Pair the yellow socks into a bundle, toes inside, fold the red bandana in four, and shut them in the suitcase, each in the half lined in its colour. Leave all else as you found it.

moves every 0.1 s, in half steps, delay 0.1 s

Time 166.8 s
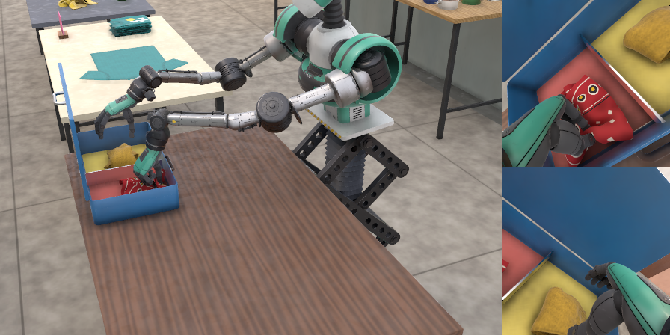C530 R385710678485599495407484467084t515497624i521596625m504596625r488597621l472597606e476686743 L420734631531594511589467531000t515464625i517450625m507455563r490457556l478458551e511672624

R549410511502500494500e489478525
R569420515504500493500
R581426517502500491500
R586428519504500490500
R589430519504500490500
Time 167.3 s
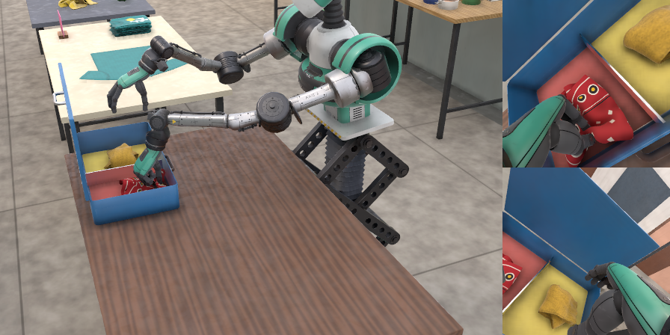C530 R401689682491599496406490467084t515497624i521596625m504596625r488597621l472597606e475683750 L420734631531594511589467531000t515464625i517450625m507455563r490457556l478458551e511672624

R589428519504500490500
R588430518504500490500
R585432518504500490500
R578438517504500490500e488472508
R558450513e487464518
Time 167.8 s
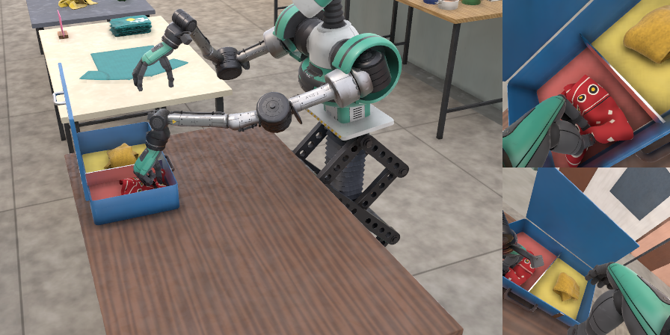C530 R422672687497600499406497467084t515497624i521596625m504596625r488597621l472597606e473679753 L420734631531594511589467531000t515464625i517450625m507455563r490457556l478458551e511672624

R537468509502500494500e489464522
R520486504e494478513
hold
hold
hold
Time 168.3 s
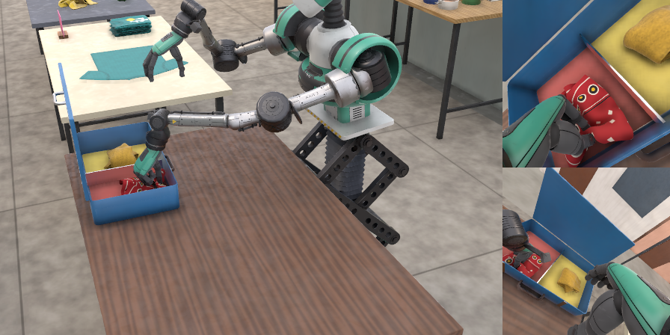C530 R428668688500600500406500467084t515497624i521596625m504596625r488597621l472597606e472675756 L420734631531594511589467531000t515464625i517450625m507455563r490457556l478458551e511672624

R500498500
hold
Lt501484495
Lt501491497i501506498m500500503r500501502l501501502
Lt501503499i499489501m500501506r500502506l501503504
Lt500510499i498482501m500501510r500501506l500502505
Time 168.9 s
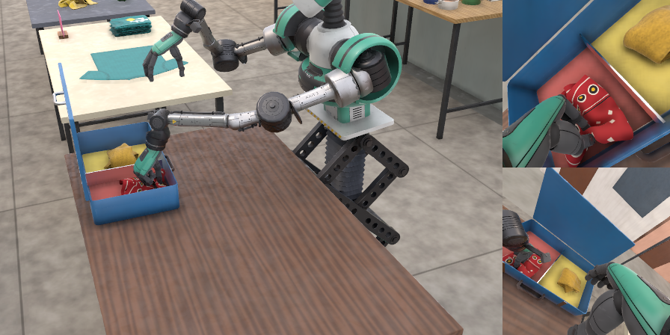C530 R428667688500600500406500467084t515497624i521596625m504596625r488597621l472597606e472675756 L420734631531594511589467531000t515464625i517450625m507455563r490457556l478458551e511672624

Lt500512499i498481499m500501508r500501504l500501504
Li499488499m500500502r500500502
Lt500504500i500496499m500500502r500500502l501500502
Lr500500502
Lr500500502l500500502
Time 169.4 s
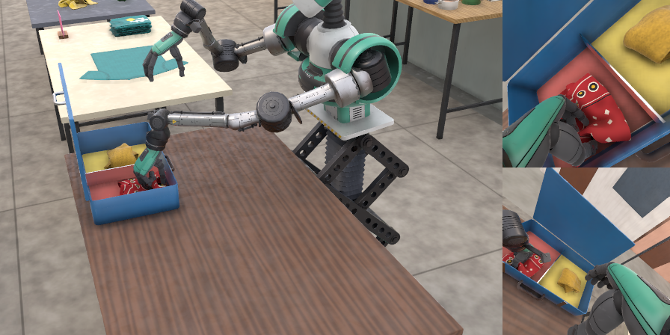C530 R428667688500600500406500467084t515497624i521596625m504596625r488597621l472597606e472675756 L420734631531594511589467531016t515475624i515431625m507457574r490459564l479460558e511672624

Ll500500502
Lr500501501
Lr500501501
L500498500
L500496500r500500501
L498492499500500503500r500500501e502498486
L497484497499500504500e504498477
L497476497499500507500e505500473
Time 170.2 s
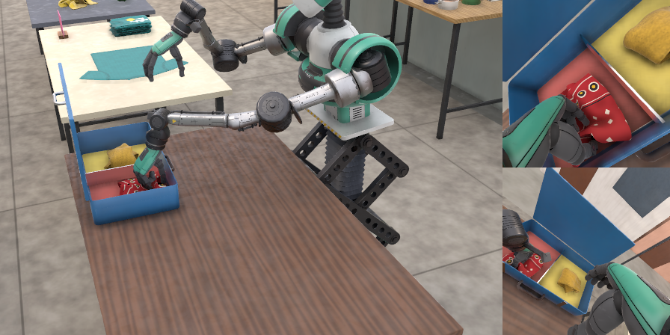C530 R428667688500600500406500467084t515497624i521596625m504596625r488597621l472597606e472675756 L420733631530595510589468532016t515475624i515431625m507457574r490460566l478460559e511671622

L498468499498500509500e509504468
L500458494496500510500
L501444490495500515500
L500432484494500519500
L502426483493500523500
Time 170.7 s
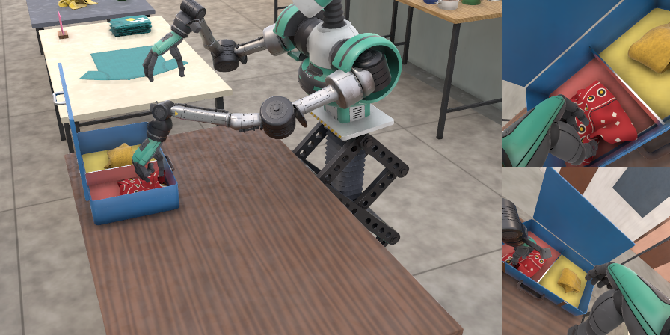C530 R427667688500600500406500467084t515497624i521596625m504596625r488597621l472597606e472675756 L419722630521598507592478532016t515475624i515431625m507457574r490460566l478460559e515672611

L502428483493500520500
L502444486494500516500
L501464493496500510500
L500484497
hold
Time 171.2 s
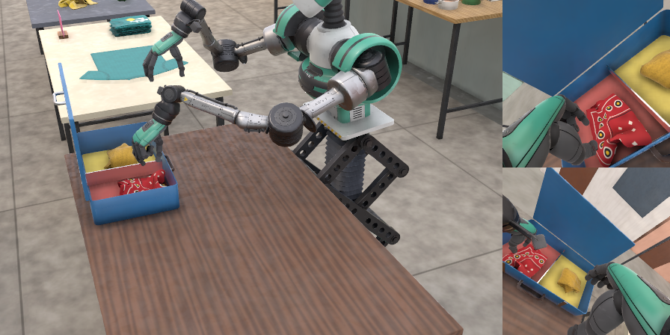C530 R428667688500600500406500467084t515497624i521596625m504596625r488597621l472597606e472675756 L419709626506600503594493533016t515475624i515431625m507457574r490460566l478460559e518672604

hold
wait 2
Lt500501500i500498501m499500501
Lt500510502i500491502m499501511r500501505l501501501
Lt500523502i501479502m498487534r499497529l502503517
Lt500532499i502470499m498457548r497469552l499489540
